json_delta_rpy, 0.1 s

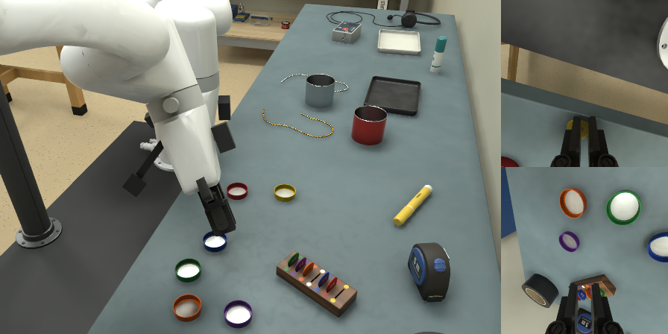R 327 -81 116, 44 -29 -85, -29 85 -44, 14. L 198 182 27, 1 0 -100, -30 95 -1, 7. Camera 514 -540 552, -24 78 -58, 96 28 -1

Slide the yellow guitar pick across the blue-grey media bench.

{"left": {"grip": 0.10}}
